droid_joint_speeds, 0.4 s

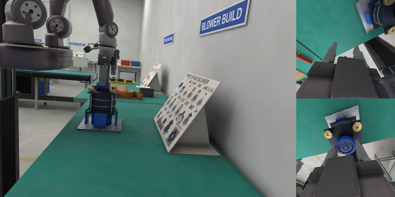R joints -37 12 38 107 4 24 39, 304 1 199, -3 1 -100, -10 -100 0, 58. L joints 3 -1 40 121 0 19 -46, 309 200 224, 1 0 -100, -68 -73 0, 54. Torso joints 806. Base. Camera 392 -994 326, 11 98 -18, 99 -10 9

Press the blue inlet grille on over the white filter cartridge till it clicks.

[0.00, -0.05, -0.03, 0.03, -0.01, 0.05, 0.01, 0.49, 0.00, 0.00, 0.00, 0.01, 0.00, -0.01, 0.00, 0.42, 0.001, 0.000, 0.000, 0.000]
